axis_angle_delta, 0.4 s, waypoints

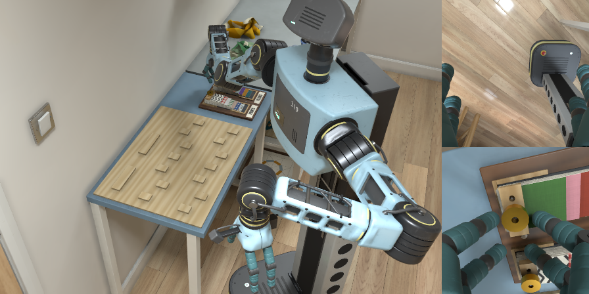R 58 -729 64, 0 0 -100, -61 79 0, 30, tips 18 -22 131, 19 24 131, -19 17 129, -19 -17 129. L 384 369 397, 0 0 -100, 0 -100 0, 112, tips 19 66 131, 19 -66 131, -19 -66 131, -19 66 131. Base. Camera 676 936 1288, -27 -69 -67, -94 35 2

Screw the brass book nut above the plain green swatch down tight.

right position: -0.9 0.5 0.4; rotation: -0.01 -0.01 1.00 34.9; thumb: 0.0 0.0 0.0; index: 0.0 0.0 0.0; middle: 0.0 0.5 0.1; ring: 0.0 -0.6 0.2
left position: -0.1 0.0 0.0; rotation: -0.32 -0.95 -0.03 0.1
base: 0.0 0.0 -0.1
